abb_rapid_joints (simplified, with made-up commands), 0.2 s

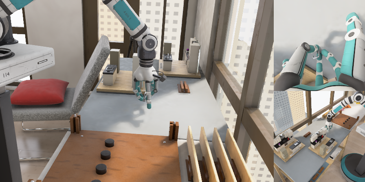R joints -38 47 91 1 41 -155, 517 365 36, -1 1 -100, -98 -22 0, 12, tips 0 -13 146, 100 -33 139, 9 11 146, -8 11 146, -106 -34 136. Torso joints 762. Base. Camera 885 -704 518, -33 87 -37, 93 37 4
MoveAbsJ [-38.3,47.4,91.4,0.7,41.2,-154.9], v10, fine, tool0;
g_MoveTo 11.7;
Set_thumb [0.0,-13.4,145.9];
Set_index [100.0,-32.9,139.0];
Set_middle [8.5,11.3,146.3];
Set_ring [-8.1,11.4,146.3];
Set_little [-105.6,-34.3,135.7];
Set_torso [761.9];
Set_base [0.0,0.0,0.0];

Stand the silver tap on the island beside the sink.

MoveAbsJ [-39.7,41.7,99.4,2.3,39.4,-157.8], v300, fine, tool0;
g_MoveTo 0.0;
Set_thumb [0.0,-9.4,143.9];
Set_index [99.5,-32.7,139.3];
Set_middle [7.2,8.9,145.2];
Set_ring [-6.4,8.5,144.4];
Set_little [-104.6,-34.3,136.7];
Set_base [-0.1,0.1,0.0];
